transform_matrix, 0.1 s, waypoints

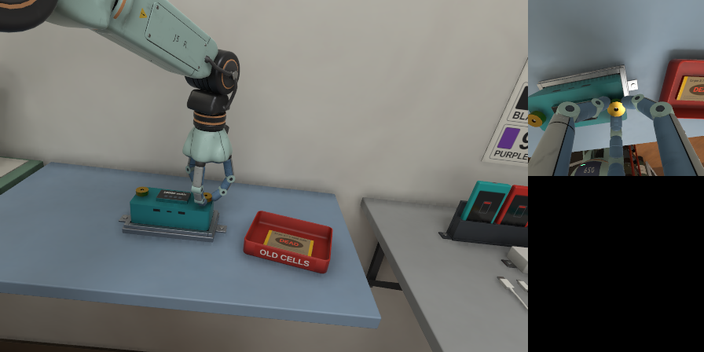R 534 -278 933, 1 0 -100, -68 -74 -1, 19, tips 0 -18 146, 16 8 146, -15 9 146. Camera -53 -348 1275, 90 -7 -44, -2 -99 12
matrix: 0.735 -0.678 0.005 0.534 -0.678 -0.735 0.004 -0.278 0.001 -0.007 -1.000 0.933; gripper: 0.019; thumb: 0.000 -0.018 0.146; index: 0.016 0.008 0.146; middle: -0.015 0.009 0.146

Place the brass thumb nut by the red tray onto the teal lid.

matrix: 0.503 -0.864 0.006 0.532 -0.864 -0.503 0.002 -0.278 0.001 -0.006 -1.000 0.933; gripper: 0.005; thumb: 0.000 -0.008 0.142; index: 0.002 0.001 0.138; middle: -0.003 0.002 0.140
